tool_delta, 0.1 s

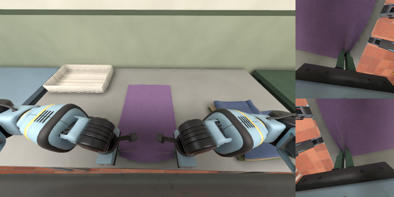R 121 465 88, -1 100 0, 2 0 100, 6. L -130 465 96, 0 100 2, -2 2 -100, 6. Base. Head 0 50. Camera 481, 0 77 64, 100 0 0

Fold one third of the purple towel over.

R500499503500500500501 L500500502500500500501 B500500500
